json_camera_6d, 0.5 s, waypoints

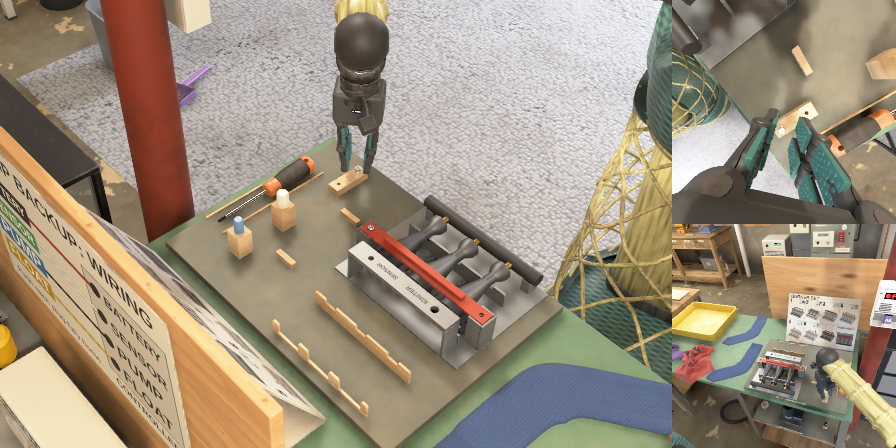R 36 -116 1544, -1 70 72, -99 -11 9, 24. Camera 1108, 1 -70 -72
{"arm": {"position": [0.036, -0.116, 1.544], "rotation": [-0.139, 0.710, -0.690, -0.990, -0.107, 0.089], "gripper": 0.024}}

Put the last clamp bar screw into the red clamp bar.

{"arm": {"position": [0.036, -0.099, 1.562], "rotation": [-0.138, 0.710, -0.691, -0.990, -0.111, 0.084], "gripper": 0.024}}
